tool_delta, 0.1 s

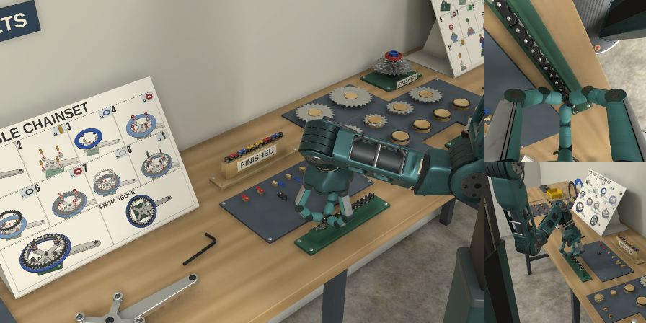R 145 811 977, 0 100 0, -38 0 -92, 13, tips 0 -14 136, 13 8 137, -12 7 137. Base. Camera 843, -2 56 83, 100 3 0

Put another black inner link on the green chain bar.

R500500501500500500487t500501500i497498498m502499499 B500500500
